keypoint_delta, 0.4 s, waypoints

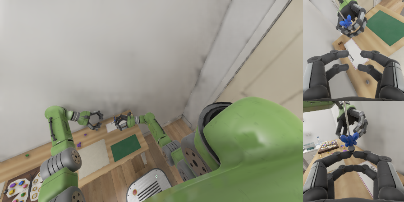R -268 686 362, -99 8 -11, -10 16 98, 3, tips 18 -11 131, 18 7 131, -18 6 130, -18 -6 130. L -360 656 362, 66 72 21, -11 36 -93, 24, tips 19 22 130, 18 -18 129, -18 -18 129, -18 18 129. Base. Camera 798, 0 76 65, 100 0 0

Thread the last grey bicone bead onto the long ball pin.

R500500500500501504501499496t500509494i500487492m500489494r500512493 L493505508408547504459539488t500499501i500496502m500497501r500504502 B500500500
